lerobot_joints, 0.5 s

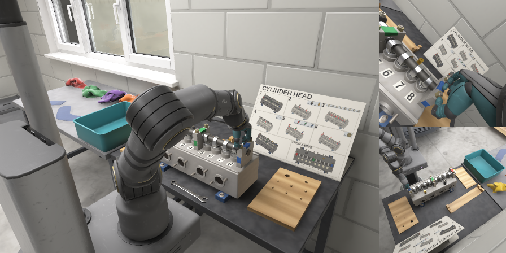R joints -63 -41 -69 133 -57 35 27, 415 -76 981, 0 0 -100, 100 1 0, 11, tips 14 23 90, 14 56 91, 5 36 62. Torso joints 525. Base. Camera -247 -466 1433, 66 61 -44, 66 -75 -5
{"j1.pos": -63.5, "j2.pos": -40.7, "j3.pos": -68.7, "j4.pos": 133.2, "j5.pos": -57.3, "j6.pos": 35.2, "j7.pos": 27.3, "grip.pos": 13, "thumb_x.pos": 14.1, "thumb_y.pos": 22.6, "thumb_z.pos": 90.4, "index_x.pos": 14.4, "index_y.pos": 56.0, "index_z.pos": 91.4, "middle_x.pos": 5.4, "middle_y.pos": 36.2, "middle_z.pos": 61.9, "t1.pos": 524.8, "forward.pos": 0.0, "left.pos": 0.0, "turn_left.pos": 0.0}

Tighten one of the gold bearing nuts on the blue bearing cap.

{"j1.pos": -63.8, "j2.pos": -39.6, "j3.pos": -69.9, "j4.pos": 133.9, "j5.pos": -58.0, "j6.pos": 33.5, "j7.pos": 28.1, "grip.pos": 3, "thumb_x.pos": 15.1, "thumb_y.pos": 27.3, "thumb_z.pos": 90.4, "index_x.pos": 15.9, "index_y.pos": 46.9, "index_z.pos": 91.5, "middle_x.pos": 5.4, "middle_y.pos": 36.6, "middle_z.pos": 61.7, "t1.pos": 524.6, "forward.pos": 0.0, "left.pos": -0.1, "turn_left.pos": 0.0}
